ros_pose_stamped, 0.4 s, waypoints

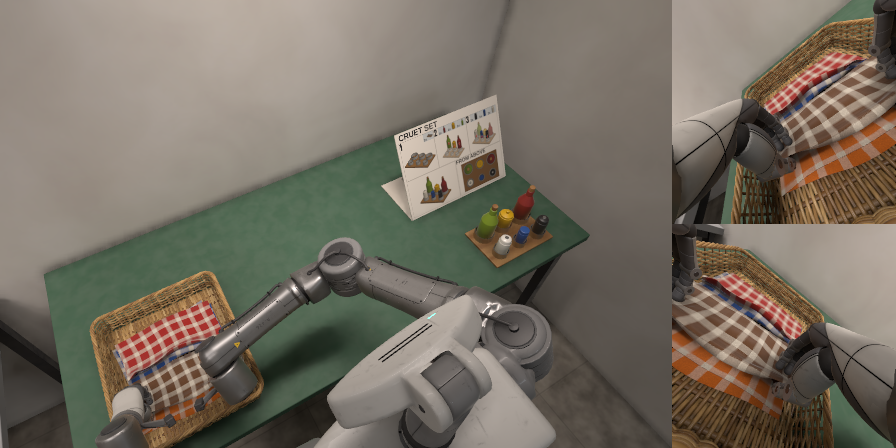R 495 226 43, 8 0 -100, 100 0 8, 21, tips 16 32 134, 25 69 135, 7 69 135, -11 69 131. L 496 427 43, 8 0 -100, -100 0 -8, 20, tips 16 -33 134, 25 -69 135, 6 -69 135, -11 -69 131. Base. Camera -24 173 1165, 55 -30 -78, -50 -87 -1
right_pose: {position: {x: 0.4951, y: 0.2256, z: 0.0426}, orientation: {x: 0.705, y: 0.708, z: 0.029, w: 0.026}}
right_gripper: {position: 0.0210}
right_thumb: {thumb_x: 0.0155, thumb_y: 0.0319, thumb_z: 0.1339}
right_index: {index_x: 0.0250, index_y: 0.0689, index_z: 0.1353}
right_middle: {middle_x: 0.0066, middle_y: 0.0693, middle_z: 0.1351}
right_ring: {ring_x: -0.0115, ring_y: 0.0691, ring_z: 0.1313}
left_pose: {position: {x: 0.4960, y: 0.4271, z: 0.0429}, orientation: {x: -0.708, y: 0.705, z: -0.030, w: 0.029}}
left_gripper: {position: 0.0198}
left_thumb: {thumb_x: 0.0156, thumb_y: -0.0328, thumb_z: 0.1342}
left_index: {index_x: 0.0250, index_y: -0.0686, index_z: 0.1350}
left_middle: {middle_x: 0.0065, middle_y: -0.0689, middle_z: 0.1352}
left_ring: {ring_x: -0.0113, ring_y: -0.0695, ring_z: 0.1314}
base: {forward: 0.0000, left: 0.0000, turn_left: 0.000}

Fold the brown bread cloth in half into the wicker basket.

right_pose: {position: {x: 0.4796, y: 0.2259, z: 0.0428}, orientation: {x: 0.705, y: 0.709, z: -0.004, w: -0.010}}
right_thumb: {thumb_x: 0.0156, thumb_y: 0.0321, thumb_z: 0.1340}
right_index: {index_x: 0.0250, index_y: 0.0691, index_z: 0.1353}
right_middle: {middle_x: 0.0066, middle_y: 0.0695, middle_z: 0.1350}
right_ring: {ring_x: -0.0115, ring_y: 0.0693, ring_z: 0.1312}
left_pose: {position: {x: 0.4801, y: 0.4273, z: 0.0428}, orientation: {x: -0.708, y: 0.706, z: 0.005, w: -0.005}}
left_gripper: {position: 0.0204}
left_thumb: {thumb_x: 0.0159, thumb_y: -0.0327, thumb_z: 0.1344}
left_index: {index_x: 0.0249, index_y: -0.0686, index_z: 0.1354}
left_middle: {middle_x: 0.0065, middle_y: -0.0688, middle_z: 0.1355}
